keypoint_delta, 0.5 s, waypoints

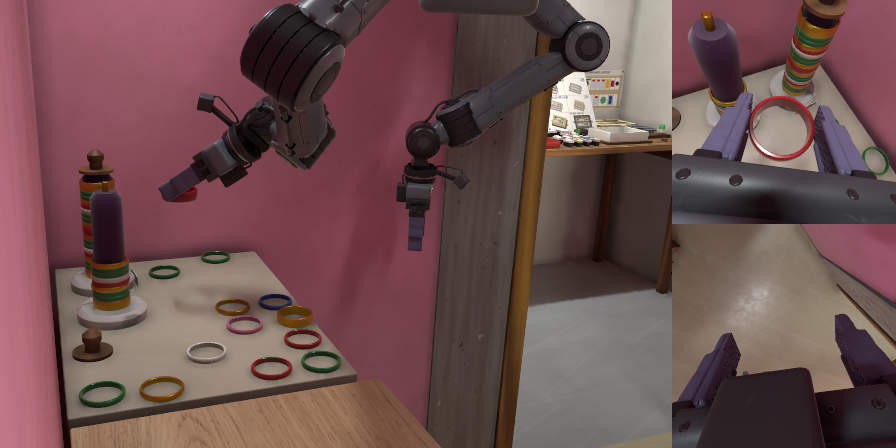R 185 480 1514, 0 100 0, 16 0 99, 94. L -254 310 1218, -80 57 17, 21 0 98, 58. Base. Camera 519, 1 29 96, 100 -3 0

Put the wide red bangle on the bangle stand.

R500500500 L418444453494500486503501494 B500500500
